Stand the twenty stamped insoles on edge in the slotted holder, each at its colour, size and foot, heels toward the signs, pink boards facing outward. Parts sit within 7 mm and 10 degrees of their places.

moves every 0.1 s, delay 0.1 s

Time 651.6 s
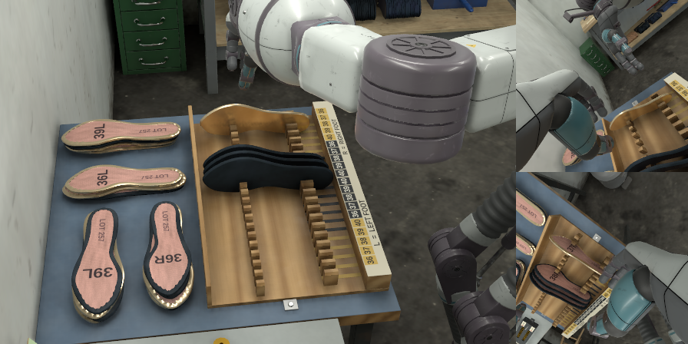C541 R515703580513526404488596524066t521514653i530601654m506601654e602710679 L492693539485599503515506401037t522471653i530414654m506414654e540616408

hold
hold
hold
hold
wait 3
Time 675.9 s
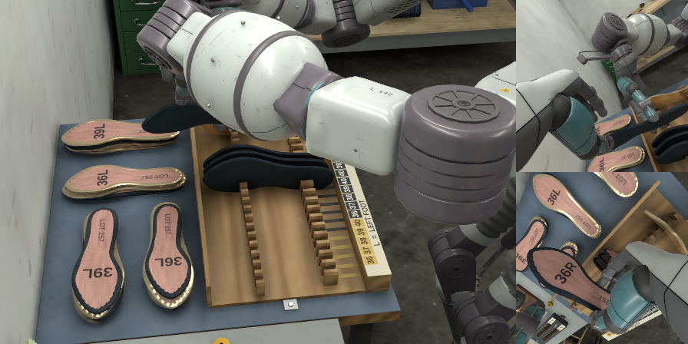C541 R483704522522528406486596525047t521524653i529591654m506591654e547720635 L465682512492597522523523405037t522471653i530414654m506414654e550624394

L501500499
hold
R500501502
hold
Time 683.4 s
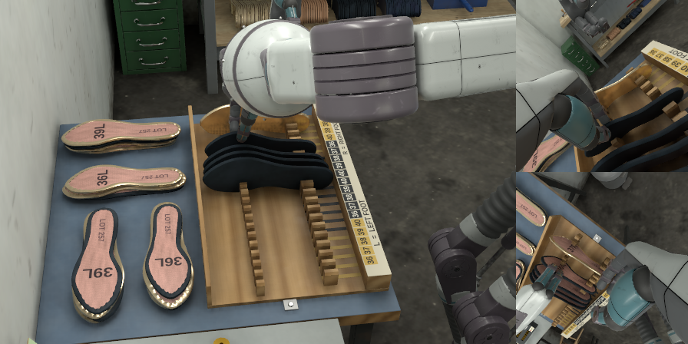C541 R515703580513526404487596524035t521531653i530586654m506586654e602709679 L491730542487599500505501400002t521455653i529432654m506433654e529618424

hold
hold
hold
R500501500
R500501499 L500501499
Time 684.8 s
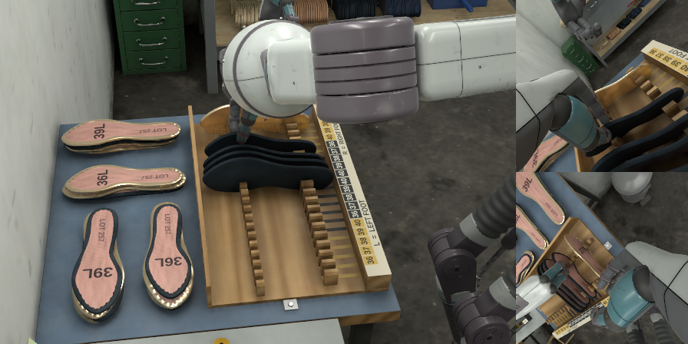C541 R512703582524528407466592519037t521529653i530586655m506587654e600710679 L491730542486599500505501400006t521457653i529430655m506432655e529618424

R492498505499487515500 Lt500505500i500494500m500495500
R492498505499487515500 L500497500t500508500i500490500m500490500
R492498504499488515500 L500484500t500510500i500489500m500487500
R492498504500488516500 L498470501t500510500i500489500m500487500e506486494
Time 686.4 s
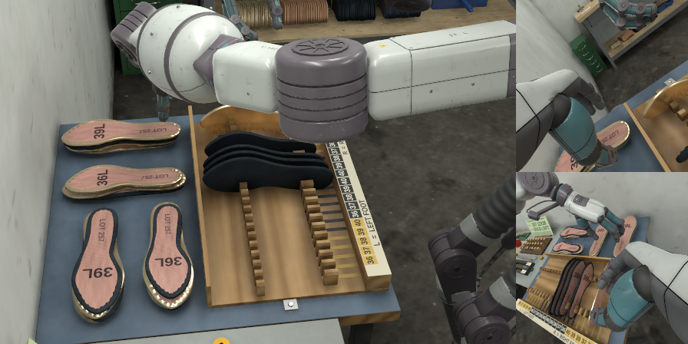C541 R500700590546560435412528463037t521529653i530586655m506587654e591717670 L446721557498600503508504400075t521490653i530395655m505394655e517642449

R494498504499487515500 L477532508500499500500
R494496504499487515500 L491533503
R494498504500488515500 L499524500
R494497504500488515500 L500509499
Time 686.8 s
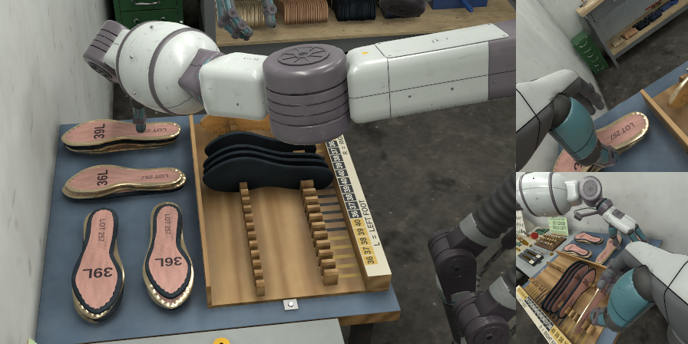C541 R497700592544568441415511448037t521529653i530586655m506587654e589718668 L438732560500600504509504401075t521490653i529395655m505394655e516651457

R494497504499487515500 L500499500
R494498504499487515500
R494498504500487515500
R494498505500488515500
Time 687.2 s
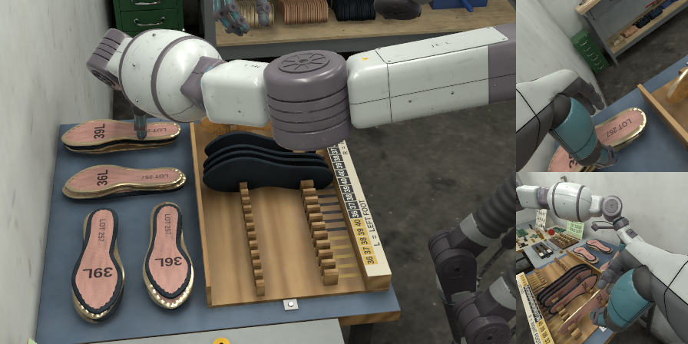C541 R494699594538576448425492434037t521529653i530586655m506587654e585719666 L438735560499600504509504401075t521490653i529395655m505394655e516652457

R494498505500488515500
R494498505500487515500
R494498505500487515500
R494498505499487515500e488503492
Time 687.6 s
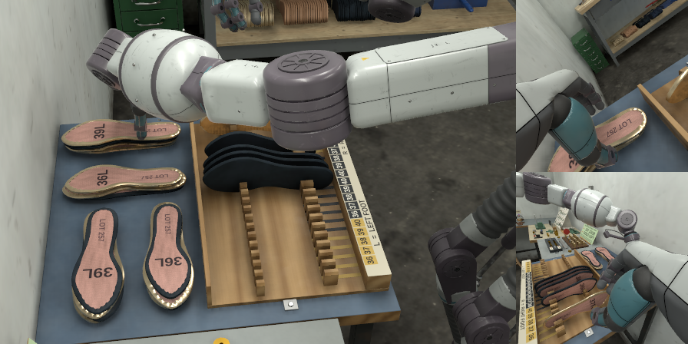C541 R491699596530583453442477422037t521529653i530586655m506587654e581719664 L438735560499600504509504401075t521490653i529395655m505394655e516652457

R494499505499487514500
R494498504500487515500
R494498505500488515500
R495498505500488515500
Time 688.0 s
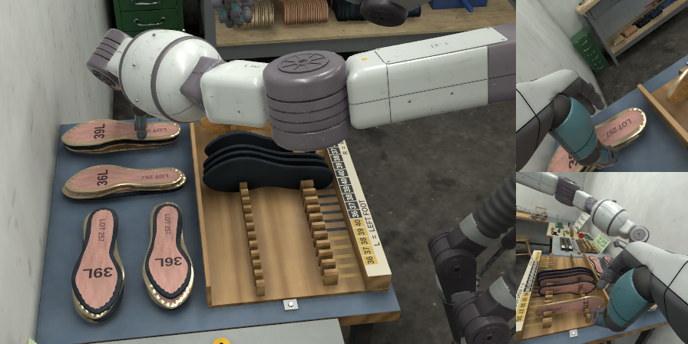C541 R488698598519588457464465414037t521529653i530586655m506587654e577720661 L438735560499600504509504401075t521490653i529395655m505394655e516652457

R495498505500487515500
R495499505500488514500e493494502
R496500503500492508500e497493505
R499499501500497503500e499495504
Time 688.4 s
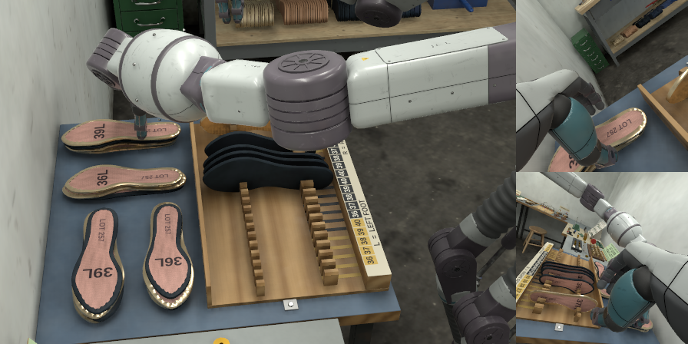C541 R485698600507590458488459410037t521529653i530586655m506587654e573719660 L438735560499600504509504401075t521490653i529395655m505394655e516652457

R500500500
hold
L500502500t500497500i500502500m500502500
L500510501t500494500i500505500m500505500
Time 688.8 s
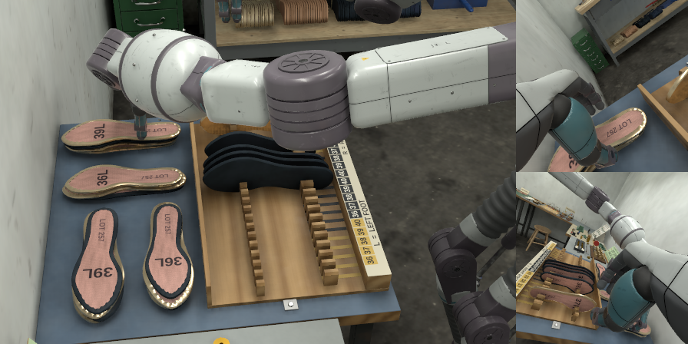C541 R485698600506591458491458409037t521529653i530586655m506587654e573718661 L438735560499600504509504401075t521490653i529395655m505394655e516652457

L500519503t500494500
L500521503t500495500i500505500m500505500e501511506
L500515501t500496500i500505500m500505500e500506504
L500507499t500497500i500505500m500505500
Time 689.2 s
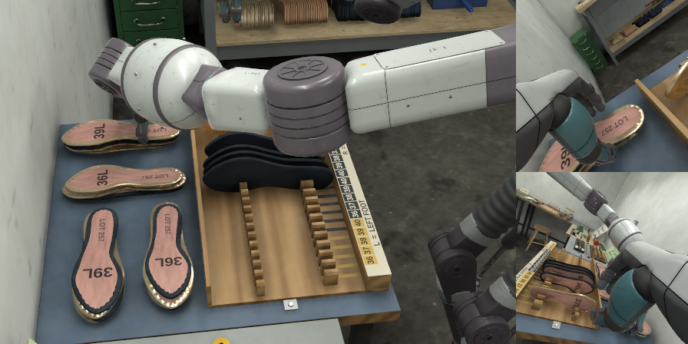C541 R485698600506591458491459409037t521529653i530586655m506587654e573718661 L438741561499600504509504401064t522484653i529400655m506399655e517656459

Lt500497500i500505500m500505500
Lt500496500i500505500m500505500
L500500500t500496500i500505500m500505500
Lt500497500i500502500m500501500
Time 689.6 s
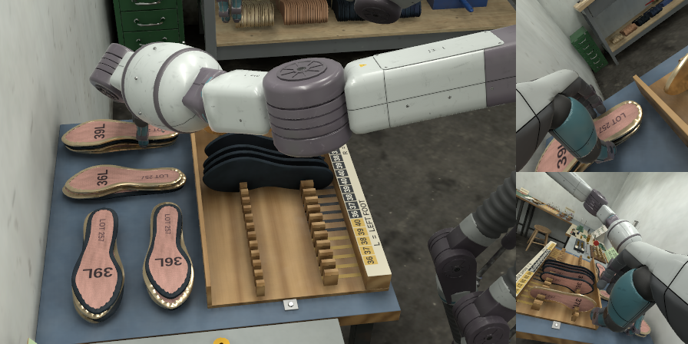C541 R485697600506591458491459409037t521529653i530586655m506587654e573718661 L438742560499600504509504401055t522481653i529406655m506406655e517657460

Lt500489499i500506499m500503499
Lt501481497i500511498m500505498
Lt501478496i500513497m500506498
Lt502477496i500515497m500508498
L500499500
L501491497503500500500
R498500498 L503481493506500501500t501478496
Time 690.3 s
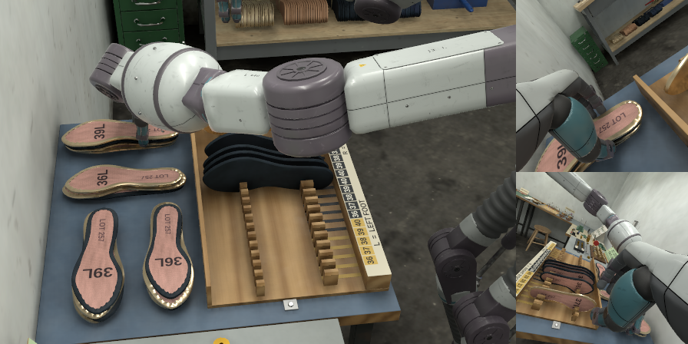C541 R485698600506591458491459409037t521529653i530586655m506587654e573718661 L438742560499600504509504401051t522479653i529407654m505407654e517657460

R484498486497498501500 L506475485511500501500
R468495473493497502500 L509473480516500501500e513509452
R459495464491497503500 L510475476518500501500
R458496462491497503500 L510474475519500501500
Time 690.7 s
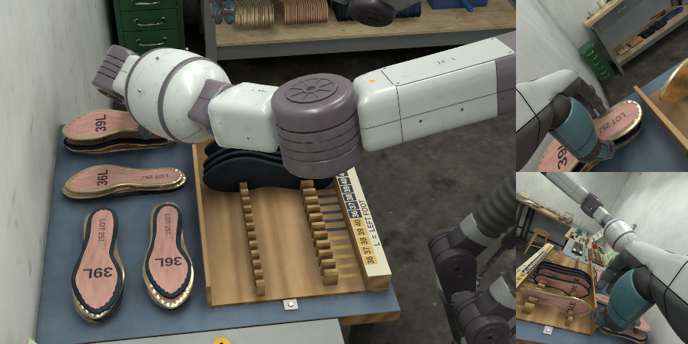C541 R479697595506588454494454411037t521529653i530586655m506587654e567718656 L441733556497598518509518402051t522479653i529408654m505407654e520658446

R462496461492497503500 L515474473519500501500
R466495460492497503500 L520474470519499501500
R470495457493497504500 L526476465519500501500e535529448
R472496454493498503500 L529479461518500501500e539529450
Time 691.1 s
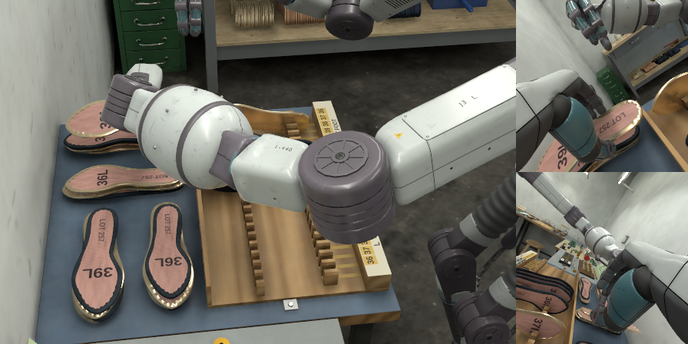C541 R463694578506582443499443418037t521529653i530586655m506587654e552719642 L446722546494591542509542410051t522479653i529408654m505407654e531668425

R474497452494498503500 L531480460517500501500
R475497451494498503500 L532480461517500501500e547540460
R477498451495498503500 L532481461517500501500
R477497452494498502500 L530483463516500501500
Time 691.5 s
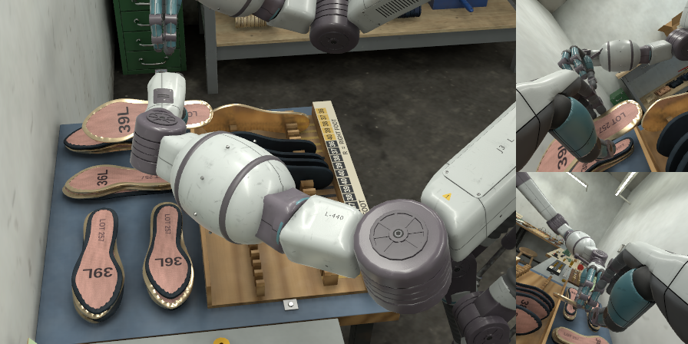C541 R453693558506577436505436423037t521529653i530586655m506587654e542719627 L459712532491578562507563422051t522479653i529408654m505407654e549680406

R477496452494498502500 L519488476510501500500
R478498455495499502500 L508496491
R486500471497500502500
R494500490
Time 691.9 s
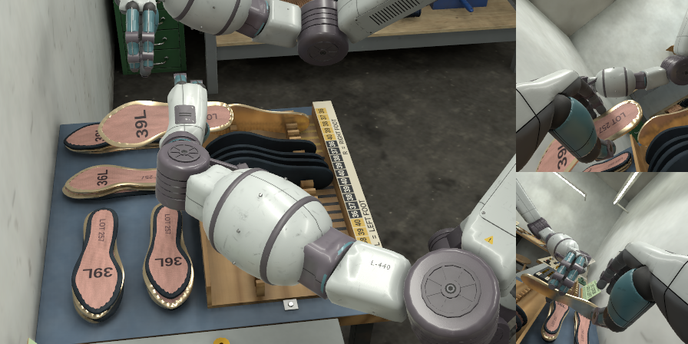C541 R444691537506572431509430429037t521529653i530586655m506587654e533717612 L468706522490568573506573432051t522479653i529408654m505407654e561688398

hold
hold
hold
hold
